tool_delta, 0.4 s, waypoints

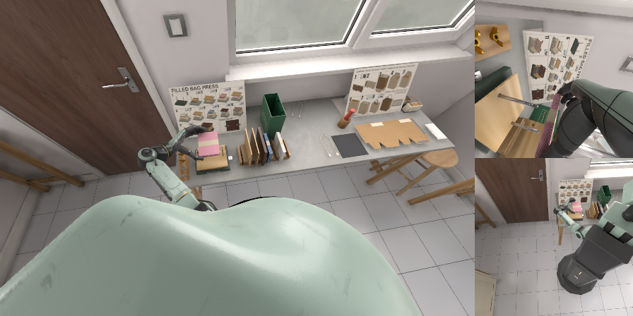R -179 725 501, 88 46 12, -11 -6 99, 115, tips 20 -21 142, 28 136 143, 5 129 146, -16 128 144. Base. Head 34 60. Camera 1622, 0 86 50, 100 0 0

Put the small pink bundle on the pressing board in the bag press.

R502500501500501500500t499506501i499487505 B500500500
